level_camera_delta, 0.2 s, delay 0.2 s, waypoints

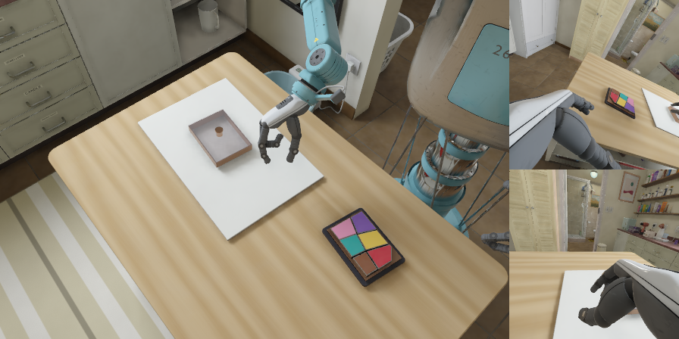R 50 756 553, 1 82 -57, -99 -7 -11, 21, tips 15 22 125, 15 72 125, 6 43 74. L 473 728 398, -65 49 58, 45 -36 82, 96, tips 15 12 123, 21 -106 124, 4 -106 125. Base. Camera 1667, 0 82 57, 100 0 0

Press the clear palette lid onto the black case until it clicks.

R430500570499509497501t500500500i500501500m500500500 L500500500 B500500500
